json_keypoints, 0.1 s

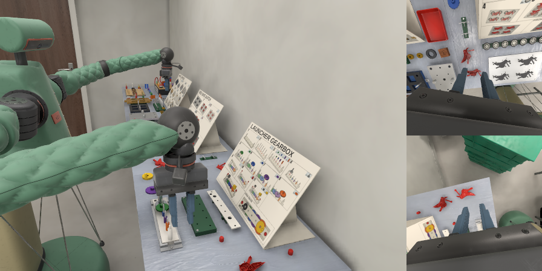R 545 -745 223, 0 -17 -98, -100 -3 0, 25. L 698 456 273, 0 0 -100, -32 -95 1, 32. Base. Camera 449 -1209 613, 27 89 -37, 96 -28 3
{"right": {"points": [545.0, -724.2, 341.3, 567.9, -744.5, 223.0, 522.9, -745.9, 223.2]}, "left": {"points": [698.1, 456.2, 392.8, 689.3, 431.1, 273.0, 705.8, 480.4, 272.7]}, "base": [0.0, 0.0, 0.000]}

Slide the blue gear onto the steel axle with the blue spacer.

{"right": {"points": [544.9, -724.7, 340.6, 567.7, -744.8, 222.4, 522.8, -746.2, 222.5]}, "left": {"points": [739.5, 467.9, 355.8, 725.7, 446.3, 235.7, 753.2, 490.4, 235.9]}, "base": [0.0, -0.1, 0.000]}
